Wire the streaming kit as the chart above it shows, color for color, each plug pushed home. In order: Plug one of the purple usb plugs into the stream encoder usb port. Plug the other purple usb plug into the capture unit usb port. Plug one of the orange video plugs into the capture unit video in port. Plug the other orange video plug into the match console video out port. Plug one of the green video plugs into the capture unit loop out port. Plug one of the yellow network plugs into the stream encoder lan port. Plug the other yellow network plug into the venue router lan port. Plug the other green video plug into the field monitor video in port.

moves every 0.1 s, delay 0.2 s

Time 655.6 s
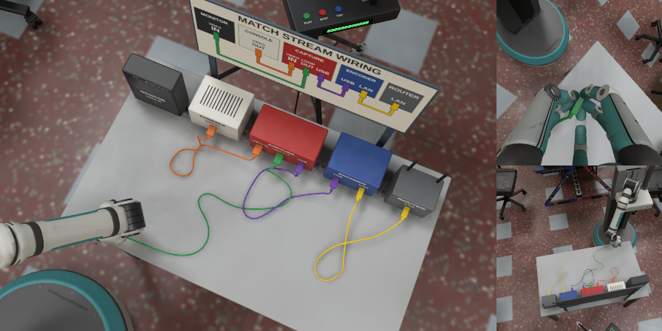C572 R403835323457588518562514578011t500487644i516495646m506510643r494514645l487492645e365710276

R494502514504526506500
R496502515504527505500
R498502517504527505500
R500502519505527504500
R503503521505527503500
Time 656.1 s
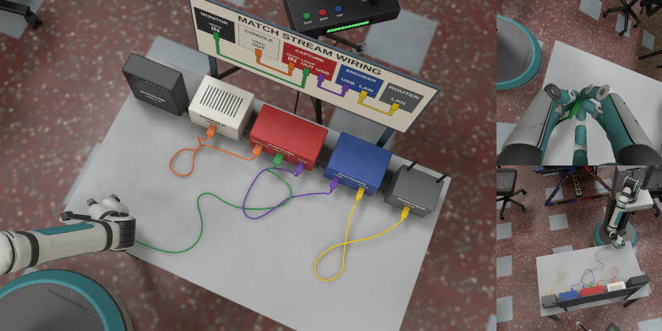C572 R401836332462583541588517545011t500487644i516495646m506510643r494514645l487492645e364708275

R505503524505527502500
R508503526505527502500
R510504528505527501500
R511506530504527500500
R511507530503525500500
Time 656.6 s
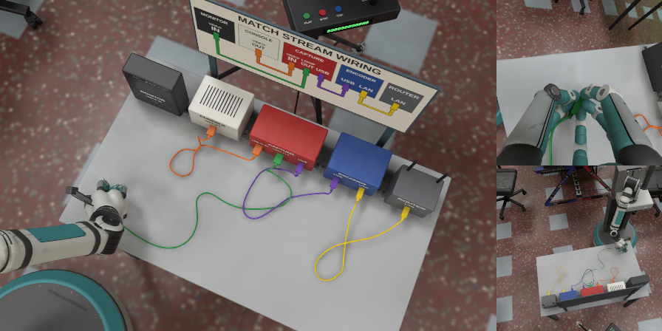C572 R405838346485577562598520499011t500487644i516495646m506510643r494514645l487492645e363708277

R510508527503523499500
R508507522503520499500
R506506517502515499500
R504505511501510500500
R502505507500506500500
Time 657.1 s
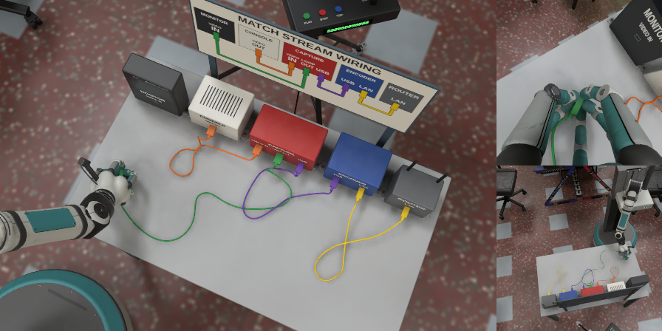C572 R411842359510574566591521463011t500487644i516495646m506510643r494514645l487492645e361710284

R501504504500503499500
R501503502
R500502500
Rt500503498i489504493m497495497r502492496l508505495
R500499500t500501500i496501498m499498499r501497499l503502499
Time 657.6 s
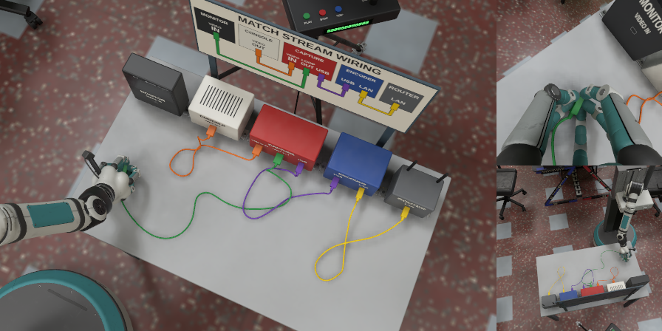C572 R412845361514574565588520458011t500487644i516495646m507510643r494514644l487492645e361712286

R500498501t500499500i501500500m500501500r500501500l499500500
R500496502r499501500
R500495502t500501500i500501500m499500500r500499500l500501500
R500495502t500501500i500500499m500499500r500499500l500501500
R500496501t500499500i501499500m501501500r499500500l499501500
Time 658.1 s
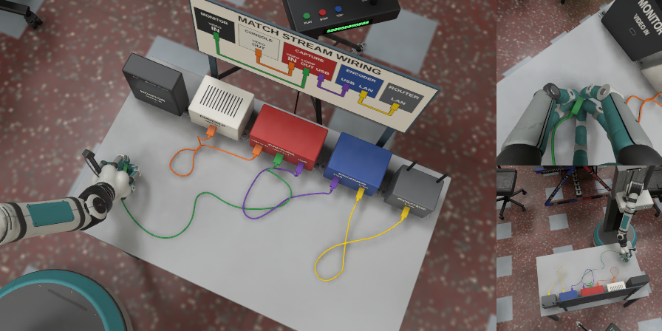C572 R413844362514574565588520458014t500485644i517495646m507511643r493516645l486491645e361711286

R500496501t500494499i505498500m504504499r496503499l495500499
R500495501t500489500i508497500m507509501r492506500l490500500
R499493498t500491502m507508503r491506501l489500501
R499489495i504499501r494504502l493501502
R498486491t500498502m502503502r498501501l498501501
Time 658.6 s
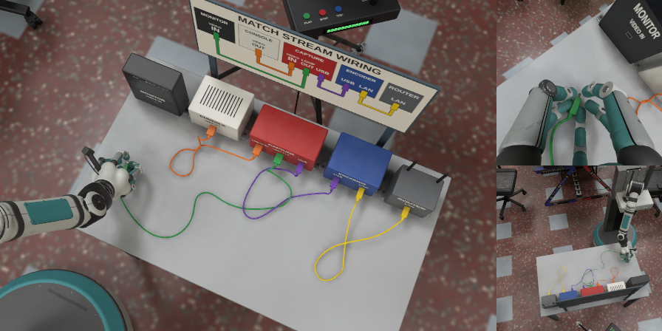C572 R413842363514574565588520458030t500476644i523493646m513518644r487520645l478491645e360710286

R497484488i501500501
R498490491
R499496496
hold
hold
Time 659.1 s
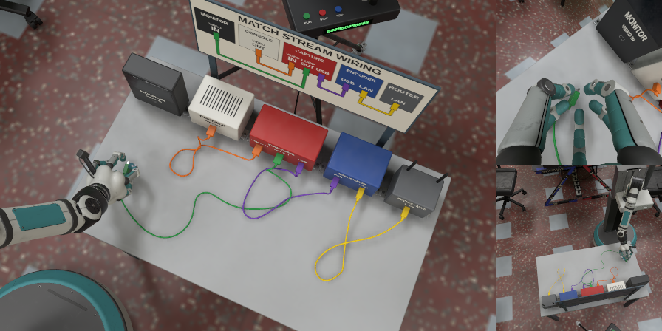C572 R412836359514574565588520458035t500474646i524492647m515520646r485521646l475492646e357706282

hold
hold
hold
R501499499
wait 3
R499502498502504500500
R498506497504507500500
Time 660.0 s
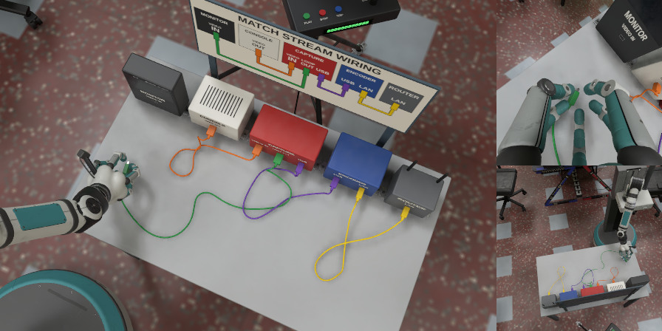C572 R412836359514574565588520458035t500474646i524492647m515520646r485521646l475492646e357706282

R498510498
R500511500
R500510501
R500508500t500501500i498501499m500499500
R499507498t500503500i497501499m499498500r502497500l503501500
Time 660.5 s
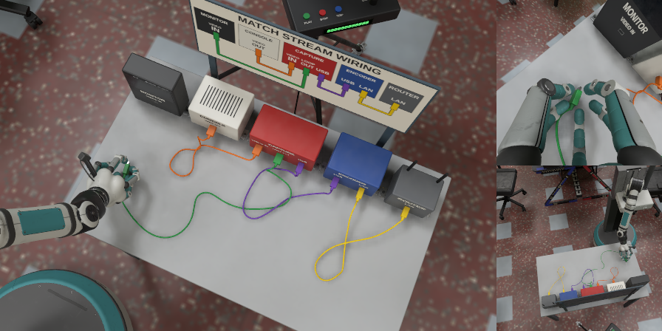C572 R412841359518572567586522453035t500474646i524492647m515520646r485521646l475492646e359709284

R500505497t500503499i495502498m498497499r502497499l504501499
R500503497t500501500i499500500m500500501r500500501l500500501
R500502497t500503501i497501501m498498501r501498501l502501501
Rt500503501i497501501m498497501r501498501l503501501
R499502498t500505501m497496500r502497501l503502501
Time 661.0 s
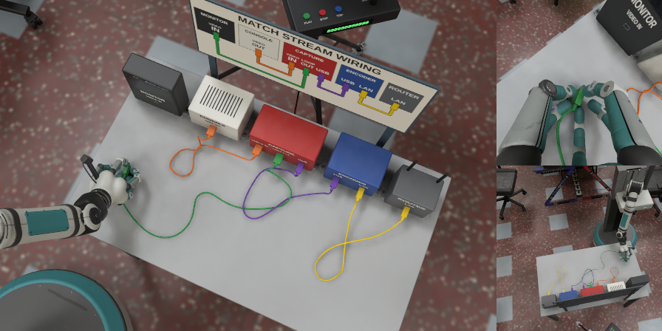C572 R412844359518572567586522453030t500477646i521493646m514519646r487519646l478492646e361710285

Rt500505500i495501500m496495500r502496501l504502501
R500501498t500505499i495501500r502496500l504502500
Rt500503499i498501499m498498499r500498499l502501499
Rt500506497i493502496m496494496r503494496l507503496
Rt500509496i488504493m493490493r506490494l511505494
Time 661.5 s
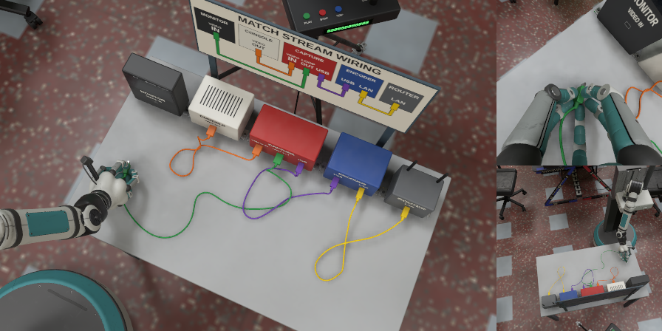C572 R412845358518572567586522453017t500484647i516495647m510514647r491514647l485494647e361711285

R499498499i489503495m494492495r505491495l510504495
R499497499t500506497i490503495m496494496l509504495
R500494499
R500489500
R500484500
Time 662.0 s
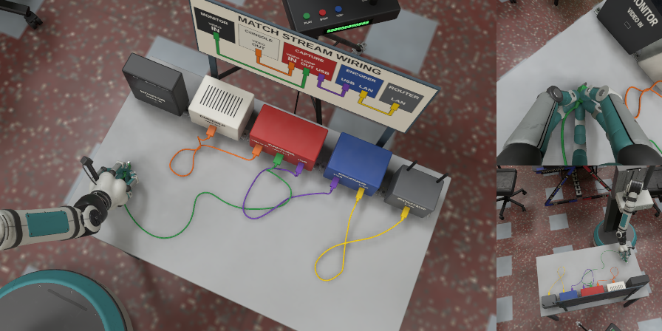C572 R412844358518572567586522453011t500488645i513496645m507511645r492513645l487494646e360710285

R499481499
R500480499
R500480500
R500487500
hold
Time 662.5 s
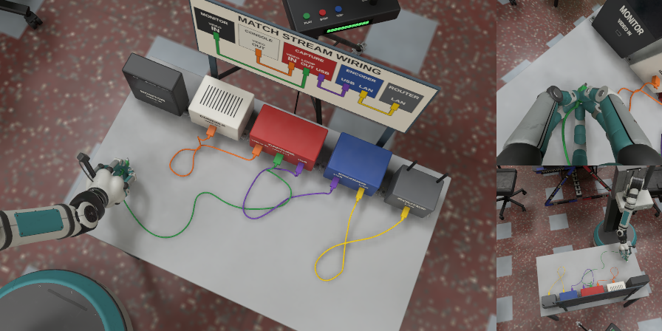C572 R412835358518572567586522453011t500488645i512496645m507511645r492513645l487494645e355705281

R500499499
hold
hold
hold
hold
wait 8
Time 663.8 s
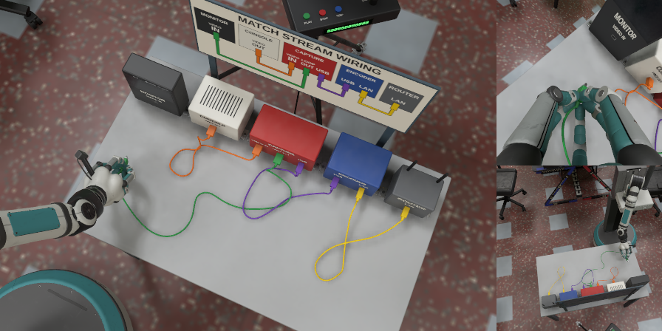C572 R412833358518572567586522453011t500488645i512496645m507511645r492513645l487494645e355704280

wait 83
R503491506508508511500
R506484513516515521500
R509484519519517528500
R510488522519516531500t500506497i492502496m495492495r505491495l509505495
R511492525518514534500t500507496i491503495m494491494r506490494l510505494
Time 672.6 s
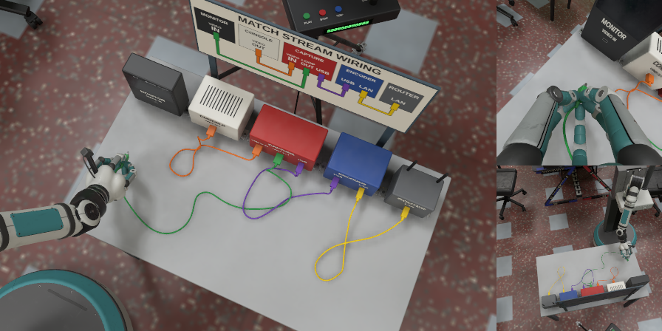C572 R414829362515565575572545447011t500488645i512496645m507511645r492513645l487494645e358706280

R512495527518512535500t500508496i489503494m493490493r506489493l512506493
R512499528517510536500i490503495m494491494l511505494
R513502529516508536500t500507496i491503495r505490494l510505494
R514507530514506537500t500506497i492502496m495492495r505491495l509505495
R514511531513503537500t500505497i494502497m496494496r503492496l507504496
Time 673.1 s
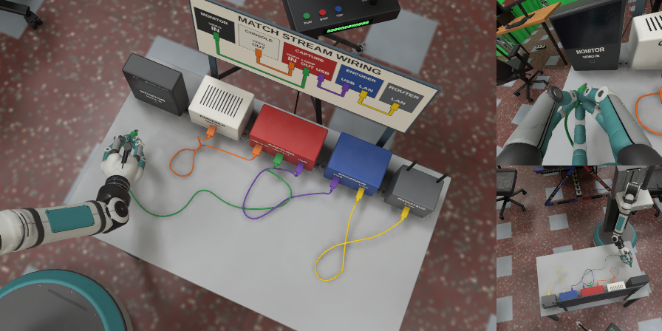C572 R419826377499543590515589458010t500488646i511497645m507511645r493513645l488494645e371720287

R513515530511500532500t500504498i496501498m497495497r503493497l506504497
R511517527509499526500t500503499i497501499m498496498r502495498l504503498
R508517521506499516500t500502499i498500499m498497498r501496498l503503498
R505514514504499506500t500502499i499500500m499497499r500496499l502503499
R502507506t500501499m499498499r500497499l502502499
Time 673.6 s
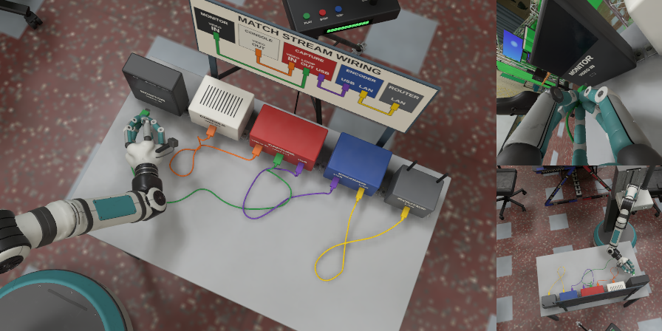C572 R426833393482519597461589475011t500488646i512496645m507511645r493513646l487494646e383745296

R500502501i500500501l501502499
Rm500499499r500497499l501502499
Rt500501500i501500501m500499500
R500499500i501500500r499498500l500502500
R502499502499500498500
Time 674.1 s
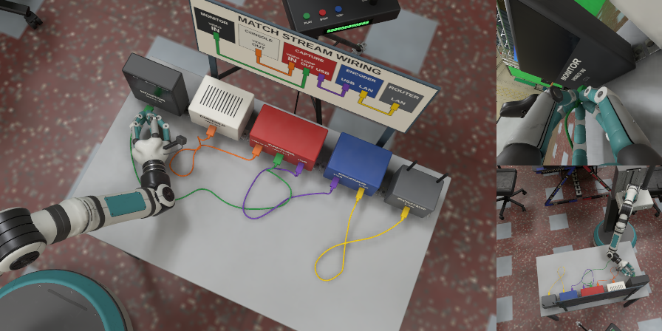C572 R427836396481516597460589477012t500487646i512496646m508512646r492514646l487494646e384749297

R503499504498501497500
R503499505
R501499504
R501500503
R500500502
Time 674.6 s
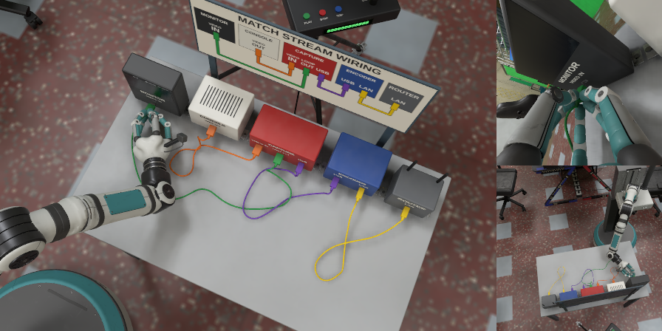C572 R429836398483519597462589476013t500487647i513496646m508512646r492514647l486494646e383749297

R500499502
R500499503501500499500
hold
hold
hold
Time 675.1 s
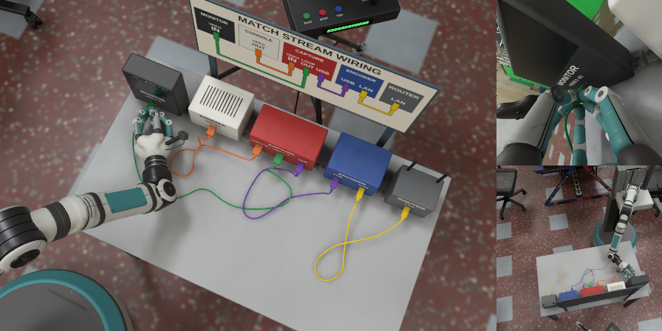C572 R429837399483518597462590476013t500487646i513496646m508512646r491514647l486494646e384751298

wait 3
R501499501500500499500
R501500502
R501500502500499498500
R500500502500499498500
R500499501499499498500
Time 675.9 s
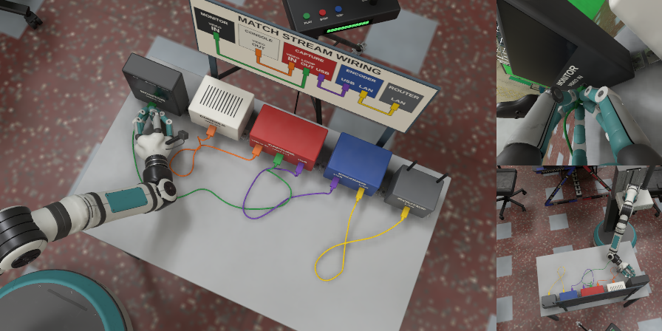C572 R429837399482519597463590476014t500487646i513496646m508512646r491515647l485494647e384751298

R500499501
R500498501500500499500
hold
hold
R501499501499501502500
